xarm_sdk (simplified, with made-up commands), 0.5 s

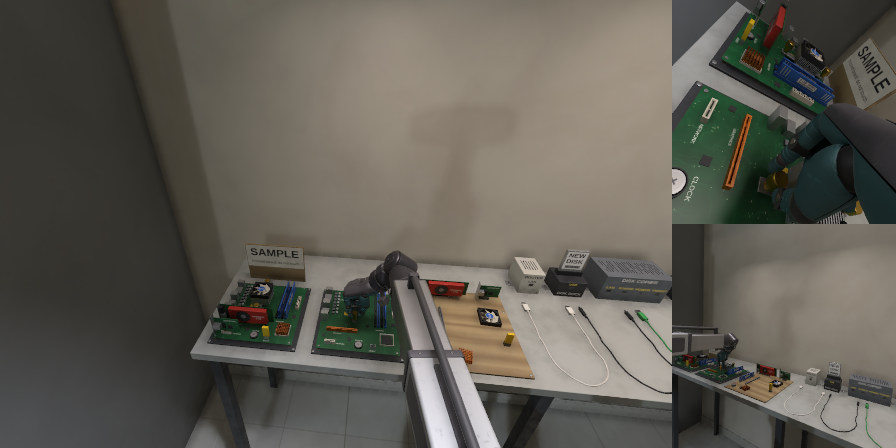R 738 128 48, -1 2 -100, 38 93 1, 0, tips 6 35 123, 24 56 121, 6 35 81, -8 31 74, -18 32 65. Base. Camera 44 173 782, 85 1 -52, 2 -100 0
arm.set_servo_cartesian([738.1, 127.6, 47.5, 179.3, -1.2, 157.7])
arm.set_gripper_position(0)
arm.move_thumb(6.4, 35.5, 122.9)
arm.move_index(23.6, 55.8, 121.4)
arm.move_middle(6.5, 35.0, 81.3)
arm.move_ring(-7.7, 31.0, 74.3)
arm.move_little(-17.9, 31.6, 65.5)
base.move(0.0, 0.0, 0.0)

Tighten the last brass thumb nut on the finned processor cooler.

arm.set_servo_cartesian([738.3, 127.1, 47.2, 179.3, -1.2, 157.7])
arm.set_gripper_position(4)
arm.move_thumb(21.8, 54.0, 113.8)
arm.move_index(19.2, 41.6, 115.6)
arm.move_middle(7.2, 34.1, 80.4)
arm.move_ring(-7.7, 31.1, 74.3)
arm.move_little(-17.8, 31.6, 65.6)
